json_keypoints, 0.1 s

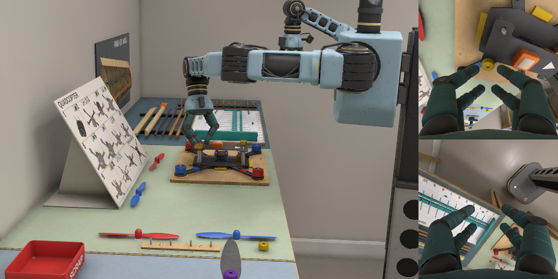R 326 -424 254, 0 0 -100, -70 71 0, 42, tips 19 -29 131, 19 29 131, -19 29 131, -19 -29 131. L 500 61 96, -20 30 -93, -84 -55 0, 27, tips 19 21 130, 19 -22 130, -19 -13 128, -19 13 128. Base. Camera 9 1534 509, 29 -92 -26, -95 -31 2
{"right": {"points": [325.5, -423.6, 374.0, 347.5, -445.7, 254.0, 304.0, -401.6, 253.9], "thumb": [18.6, -29.2, 130.6], "index": [18.6, 29.0, 131.4], "middle": [-18.6, 29.0, 131.4], "ring": [-18.6, -28.9, 131.4]}, "left": {"points": [523.8, 24.9, 207.8, 480.2, 48.6, 96.1, 519.3, 74.3, 96.1], "thumb": [19.3, 21.2, 130.0], "index": [18.6, -21.8, 130.4], "middle": [-18.6, -13.1, 127.9], "ring": [-18.6, 13.1, 127.9]}, "base": [0.0, 0.0, 0.000]}

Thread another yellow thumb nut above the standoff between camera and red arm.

{"right": {"points": [325.3, -423.7, 374.0, 347.4, -445.8, 254.1, 303.9, -401.6, 254.0], "thumb": [18.6, -29.9, 131.2], "index": [18.6, 29.3, 131.4], "middle": [-18.6, 29.3, 131.4], "ring": [-18.6, -29.3, 131.4]}, "left": {"points": [523.9, 25.1, 216.8, 478.9, 48.0, 105.1, 520.5, 75.3, 105.1], "thumb": [18.4, 22.8, 130.7], "index": [18.6, -23.1, 130.7], "middle": [-18.6, -22.1, 130.9], "ring": [-18.6, 21.3, 130.0]}, "base": [-0.1, 0.0, 0.000]}
